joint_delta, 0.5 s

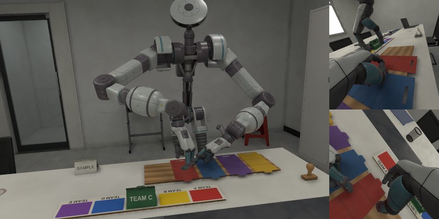R joints 67 51 -82 106 48 -68 43, 597 -212 96, -27 -19 -94, 91 26 -32, 58, tips 21 19 153, 30 97 155, 6 98 154. L joints 36 35 -62 100 68 -34 -11, 501 -66 15, -14 -39 -91, -58 78 -24, 0, tips 44 -96 117, 40 -136 150, 7 -50 81. Torso joints 557. Base. Camera 1549 -427 564, -97 15 -21, 16 99 -6

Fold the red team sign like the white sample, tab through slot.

R505481495491516490469501t500500500i500500500m500500500 Lt500500500i500500500m500500500 B500500500
